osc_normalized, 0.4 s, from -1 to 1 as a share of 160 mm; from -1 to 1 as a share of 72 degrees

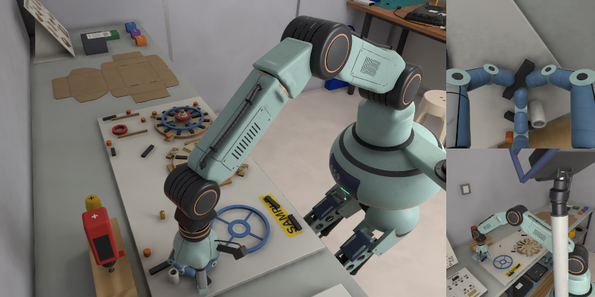R 558 225 11, 0 1 -100, 90 43 1, 16, tips 0 -17 132, 13 8 131, -12 8 131. Base. Camera 644 650 678, -25 -76 -60, -95 32 0

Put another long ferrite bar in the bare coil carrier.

[-0.010, -0.010, 0.050, 0.000, 0.000, -0.007, 1.00, 0.000, 0.000, 0.000, 0.000, 0.000, 0.000, 0.000, 0.000, 0.000, 0.000, 0.000, 0.000]
